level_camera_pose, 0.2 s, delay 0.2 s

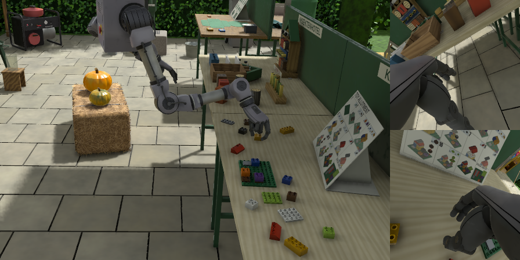R 304 753 1672, 1 100 0, 77 -1 -64, 39, tips 15 20 124, 23 74 126, 5 73 125, -11 40 66, -27 38 59. L -144 793 2508, 0 100 0, -95 0 -31, 96, tips 15 12 123, 26 -105 124, 5 -106 125, -16 -106 122, -40 -102 103. Base. Camera 819, 2 40 91, 100 -4 0
R576688668501600500577499436039t500500500i500500500m500500500r500500500l500500500 L464698877500600500405500469096t500500500i500500500m500500500r500500500l500500500 B500500500

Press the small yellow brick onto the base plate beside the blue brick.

R578688681500600500593500462038r500501499
